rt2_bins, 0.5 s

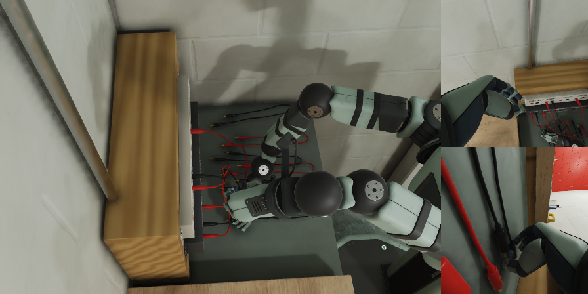R 572 -136 1, 56 6 -82, -3 100 6, 7, tips 14 25 90, 15 54 92, 5 37 63, -8 34 56. L 585 26 587, 4 -61 -79, -92 -33 20, 9, tips 13 -29 105, 18 -50 105, 3 -50 105, -10 -51 102. Base. Camera 639 380 1363, -2 -50 -87, -100 6 -1

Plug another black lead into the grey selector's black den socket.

0 128 129 127 128 128 128 246 128 126 128 128 127 127 128 128 128 128 128 128 128 128 128 128 128 128 227 128 128 128 128 128 128 128 128 128 128 128 128 128 128 128
